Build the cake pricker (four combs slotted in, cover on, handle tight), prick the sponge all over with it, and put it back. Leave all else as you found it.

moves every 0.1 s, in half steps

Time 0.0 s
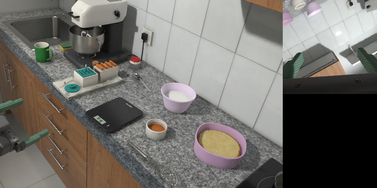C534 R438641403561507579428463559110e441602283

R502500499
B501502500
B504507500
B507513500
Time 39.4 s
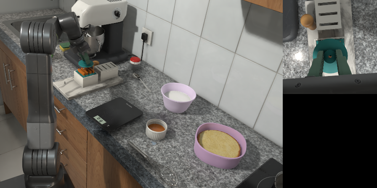C534 R450679563528593525565501424024e428606458

R501524497
R501528497
R501530497500500500528
R499520498
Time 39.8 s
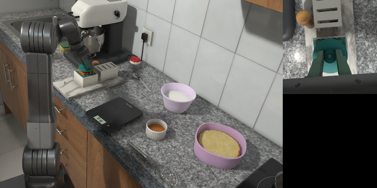C534 R451684563528593525565501424024e428606459

R499508498
hold
hold
hold
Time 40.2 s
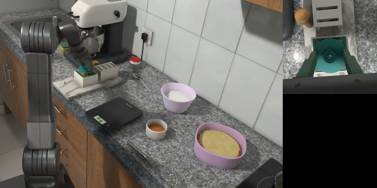C534 R450686563528593525565500424052e428606460

hold
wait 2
R502480499
R502464499500498500503
R502462506498490501500
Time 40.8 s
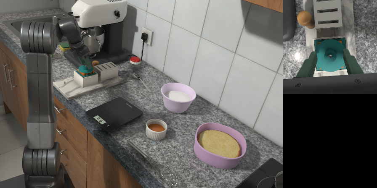C534 R450682563528593525565500424052e428606459

R505472515494478500500
R508486527485458500500
R512496538482440502500
R514498544480430504500
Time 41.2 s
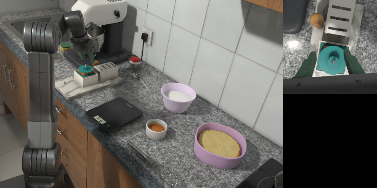C534 R452678567522595524581496442055e429608465

R514500546478426505500
R514500546478424503500
R514500546478424503500
R516500543478424503500
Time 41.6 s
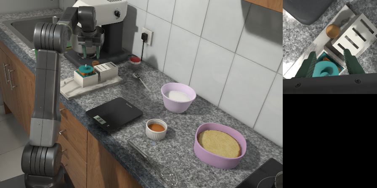C534 R455679579506599514600493503055e432615480

R515500541480426502500
R513504534482434502500
R510508524484446503500
R507516515490468501500
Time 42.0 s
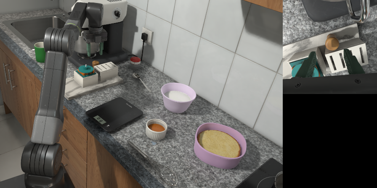C534 R458679587501600502588498547055e435626497

R504524507498488501500
R503516501
hold
R499498498
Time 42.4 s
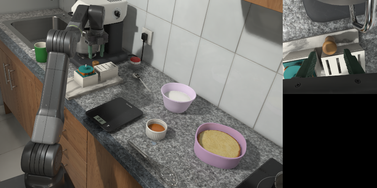C534 R459683589500600500583500555055e436628499

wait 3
R499498496
R497496497
R497496497
hold
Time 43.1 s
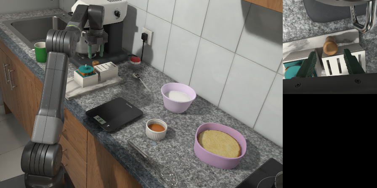C534 R458683589500600500583500555055e436627499

hold
R501516497
R503536495
R503552497
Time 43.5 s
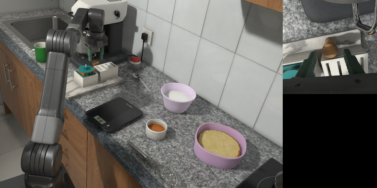C534 R459689589500600500583500555055e436627499

R501556497
R499552498
R499538496500500500460
R499520496500500500460
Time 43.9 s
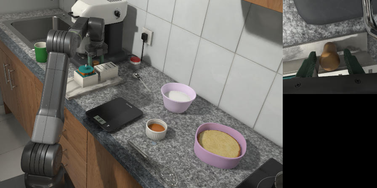C534 R459699588500600499583500555055e436628499

R499508498500500500460
hold
R499498498500500500460
R499498498502500499490
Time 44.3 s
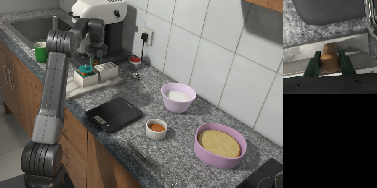C534 R459700589500600499583501555035e436628500

R499498498502500499490
R499498496500500500490
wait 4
R501480497
R501458497
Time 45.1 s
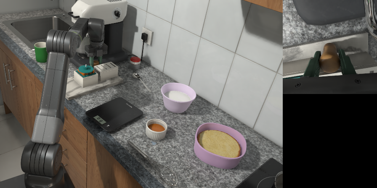C534 R459698589500600500583500555034e436628499

R499430498
R499412496
R499406496
R498414492
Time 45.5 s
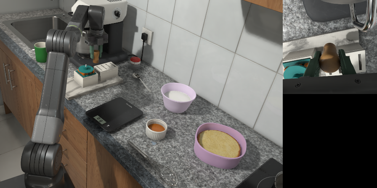C534 R459681588500600500583500555034e436627499

R493436479
R488458462
R478480438
R472492417
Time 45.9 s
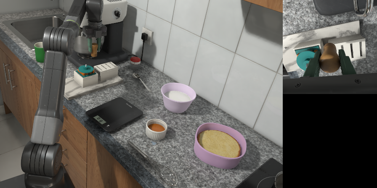C534 R457672583500600500583500555034e435621491

R471496408
R472498417
R479506441
R489510464
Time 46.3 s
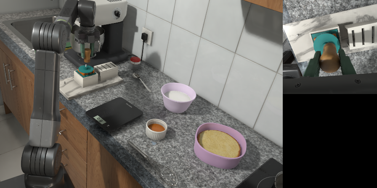C534 R450672564500600500583500555034e432611473

R497506482
hold
hold
hold
hold
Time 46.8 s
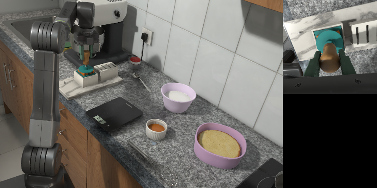C534 R450673562500600500583500555034e432610471

R499504498
R499510498
R499510498
R499510498
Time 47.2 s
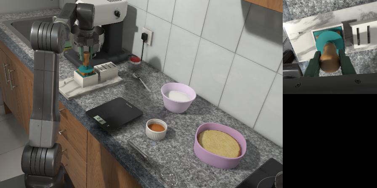C534 R450675562500600500583500555034e432610471

R501510497
R501508497500508500500
R499504498500544500500
R499502498500582500500
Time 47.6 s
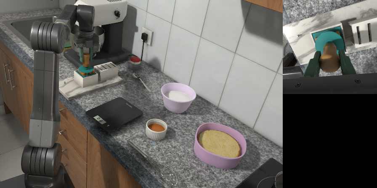C534 R450676562500600500590500543034e432610471

R499502498500598500500
R501502497500602500500
R501500497500604500500
R501500497500604500500
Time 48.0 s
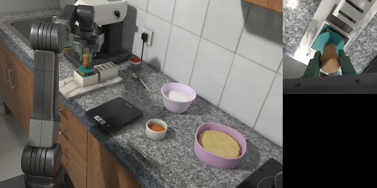C534 R450676562500600500595500468034e432611471

R501500497500602500500
R501500497500602500500
R501500497500604500500
R501500497500604500500
